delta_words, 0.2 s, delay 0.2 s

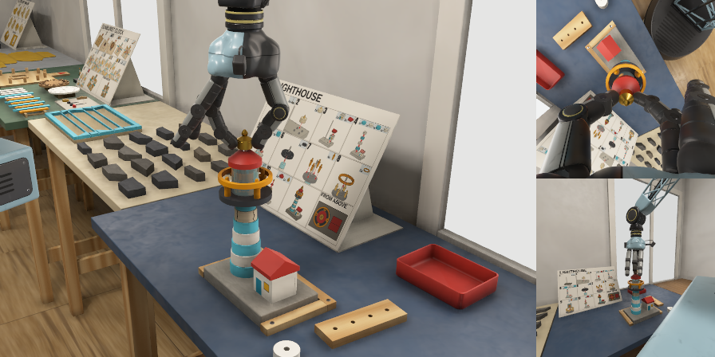R -38 294 934, -1 100 1, -100 -1 10, 21, tips 0 -22 176, 30 107 171, 0 22 178, -30 95 176. Camera 576, 0 37 93, 100 0 0

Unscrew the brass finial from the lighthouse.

R left 1 up 1 cw 16 open 4t500496499i500501499m500502499r500500500
